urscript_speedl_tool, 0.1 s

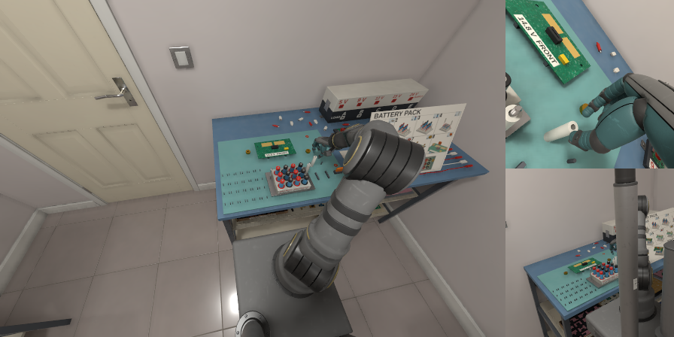R 286 558 510, 0 100 0, -35 0 94, 13, tips 13 22 105, 13 57 105, 5 37 62. Base. Camera 652, 0 79 61, 100 0 0

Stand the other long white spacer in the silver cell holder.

speedl(in_tool([0.001, -0.003, 0.059, -0.02, 0.04, 0.00]), a=5)
rq_move(216)
set_thumb([0.000, 0.000, 0.000])
set_index([0.000, 0.000, 0.000])
set_middle([0.000, 0.000, 0.000])
set_base([0.000, 0.000, 0.00])
